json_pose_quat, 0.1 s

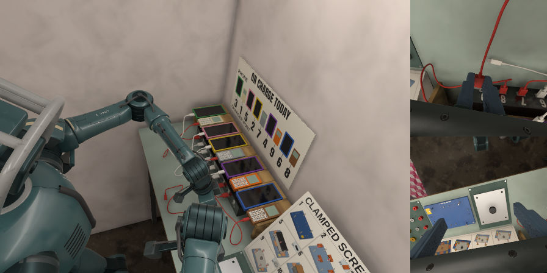R 362 -206 268, 0 0 -100, 0 100 0, 110. L 518 53 80, 33 -5 -94, 14 99 -1, 15. Base. Camera 257 -405 866, 30 68 -67, 94 -33 9
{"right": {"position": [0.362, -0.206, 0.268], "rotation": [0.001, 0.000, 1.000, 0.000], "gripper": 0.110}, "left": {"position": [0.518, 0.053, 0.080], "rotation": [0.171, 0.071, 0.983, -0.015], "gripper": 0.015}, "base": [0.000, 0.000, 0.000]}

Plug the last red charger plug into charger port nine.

{"left": {"position": [0.554, 0.067, 0.057], "rotation": [0.172, 0.015, 0.985, -0.006], "gripper": 0.007}}
